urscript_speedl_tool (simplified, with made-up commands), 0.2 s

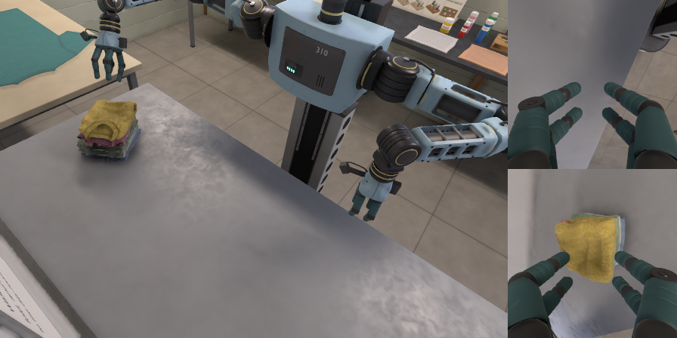R -421 590 901, -6 82 -57, 8 58 81, 53, tips 18 -35 131, 19 35 131, -19 35 131, -19 -34 131. L 331 637 462, 0 100 0, 42 0 91, 27, tips 19 22 131, 19 -21 131, -19 -21 131, -19 21 131. Base. Camera 787, 6 74 67, 100 -9 0

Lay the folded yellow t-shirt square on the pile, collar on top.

right: speedl(in_tool([-0.011, 0.076, 0.024, 0.41, 0.00, -0.01]), a=5)
right: rq_move(133)
right: set_thumb([0.000, 0.000, 0.000])
right: set_index([0.000, 0.000, 0.000])
right: set_middle([0.000, 0.000, 0.000])
right: set_ring([0.000, 0.000, 0.000])
left: speedl(in_tool([0.000, 0.000, 0.000, 0.00, 0.00, 0.00]), a=5)
left: rq_move(194)
left: set_thumb([0.000, 0.000, 0.000])
left: set_index([0.000, 0.000, 0.000])
left: set_middle([0.000, 0.000, 0.000])
left: set_ring([0.000, 0.000, 0.000])
set_base([0.000, 0.000, 0.00])
